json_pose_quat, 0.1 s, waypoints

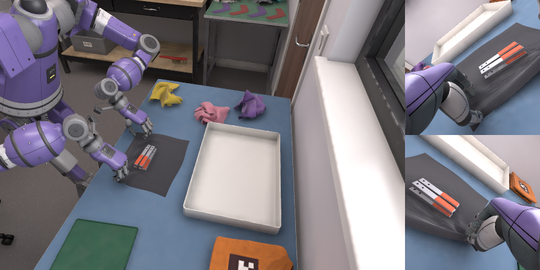R 397 -237 38, -9 0 -100, 100 0 -9, 0, tips 15 47 122, 23 55 126, 5 54 125, -13 48 122. L 382 -27 23, 4 0 -100, -100 0 -4, 33, tips 15 -23 125, 21 -71 125, 4 -71 125, -12 -71 122. Base. Camera 790 -712 762, -15 71 -69, 97 24 3
{"right": {"position": [0.397, -0.237, 0.038], "rotation": [0.030, -0.707, -0.706, 0.034], "gripper": 0.000, "thumb": [0.015, 0.047, 0.122], "index": [0.023, 0.055, 0.126], "middle": [0.005, 0.054, 0.125], "ring": [-0.013, 0.048, 0.122]}, "left": {"position": [0.382, -0.027, 0.023], "rotation": [0.014, -0.706, 0.708, -0.012], "gripper": 0.033, "thumb": [0.015, -0.023, 0.125], "index": [0.021, -0.071, 0.125], "middle": [0.004, -0.071, 0.125], "ring": [-0.012, -0.071, 0.122]}, "base": [0.000, 0.000, 0.000]}

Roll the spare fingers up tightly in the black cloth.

{"right": {"rotation": [0.028, -0.707, -0.706, 0.034], "thumb": [0.020, 0.075, 0.105], "index": [0.019, 0.031, 0.114], "middle": [0.005, 0.043, 0.119]}, "left": {"position": [0.382, -0.027, 0.018], "rotation": [0.008, -0.705, 0.709, -0.009], "thumb": [0.015, -0.023, 0.124], "index": [0.021, -0.071, 0.126], "ring": [-0.012, -0.072, 0.122]}}
